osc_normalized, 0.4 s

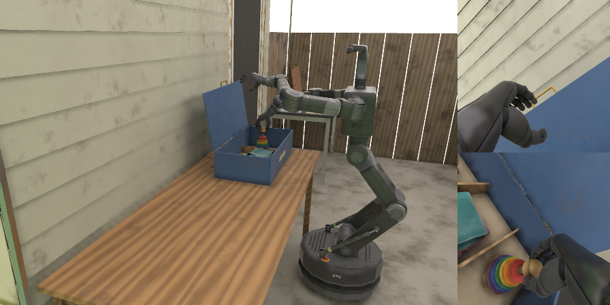R 596 -154 947, 3 -16 -99, 95 32 -2, 31, tips 14 24 124, 20 70 126, 4 70 125, -12 64 122, -27 66 109. L 656 74 1273, 79 0 -62, -62 0 -79, 50, tips 15 -14 125, 21 -79 125, 4 -79 125, -13 -80 121, -27 -82 109. Base. Camera -21 2176 1572, 33 -89 -31, -94 -35 1

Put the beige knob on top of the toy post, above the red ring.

[0.012, -0.005, -0.013, 0.000, 0.000, 0.000, 0.68, 0.000, 0.000, 0.000, 0.000, 0.000, 0.000, 0.000, 0.000, 0.000, 0.000, 0.000, 0.000, 0.000, 0.000, 0.000, 0.000, 0.000, 0.000, 0.000, 0.000, 0.000, -0.04, 0.000, 0.000, 0.000, 0.000, 0.000, 0.000, 0.000, 0.000, 0.000, 0.000, 0.000, 0.000, 0.000, 0.000, 0.000, 0.000, 0.000, 0.000]
